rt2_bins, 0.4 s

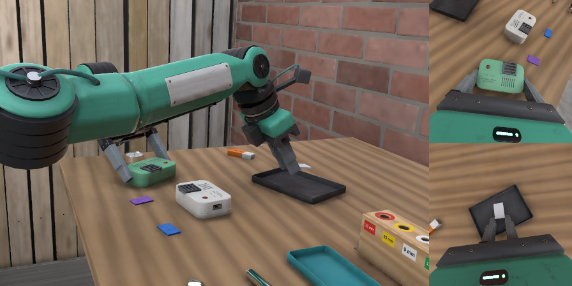R 889 -126 900, 51 7 -85, 12 -99 -1, 21. L 644 -20 872, 40 -55 -74, -81 -58 -1, 96. Camera 491 -905 1171, 30 92 -26, 95 -30 4

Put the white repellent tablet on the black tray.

0 130 130 122 125 145 128 255 128 128 128 128 128 128 56
